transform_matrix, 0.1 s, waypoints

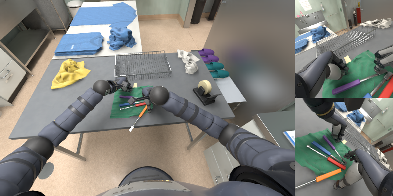R 493 -42 878, 1 3 -100, 99 15 1, 93, tips 15 -8 124, 21 99 125, 4 102 125, -12 102 122, -27 97 106. L 606 49 861, 6 -39 -92, -98 17 -14, 0, tips 14 -42 124, 22 -49 125, 4 -49 124, -12 -46 121, -27 -48 109. Base. Head -6 54. Camera 122 -7 1439, 58 -6 -81, -10 -99 0
right matrix: -0.153 0.988 0.007 0.493 0.988 0.153 0.027 -0.042 0.026 0.011 -1.000 0.878; gripper: 0.093; thumb: 0.015 -0.008 0.124; index: 0.021 0.099 0.125; middle: 0.004 0.102 0.125; ring: -0.012 0.102 0.122; little: -0.027 0.097 0.106
left matrix: -0.212 -0.975 0.062 0.606 -0.907 0.172 -0.386 0.049 0.365 -0.138 -0.921 0.861; gripper: 0.000; thumb: 0.014 -0.042 0.124; index: 0.022 -0.049 0.125; middle: 0.004 -0.049 0.124; ring: -0.012 -0.046 0.121; little: -0.027 -0.048 0.109
base: 0.000 0.000 0.000
head: -0.102 0.948

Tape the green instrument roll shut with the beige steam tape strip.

right matrix: -0.414 0.910 0.003 0.474 0.910 0.414 0.012 -0.032 0.010 0.008 -1.000 0.890; gripper: 0.089; thumb: 0.015 -0.005 0.124; middle: 0.004 0.099 0.125; ring: -0.012 0.101 0.122; little: -0.028 0.100 0.105
left matrix: -0.209 -0.976 0.058 0.605 -0.906 0.171 -0.387 0.050 0.368 -0.133 -0.920 0.858; thumb: 0.016 -0.052 0.120; index: 0.020 -0.041 0.122; middle: 0.004 -0.047 0.124; ring: -0.013 -0.047 0.122
head: -0.105 0.947
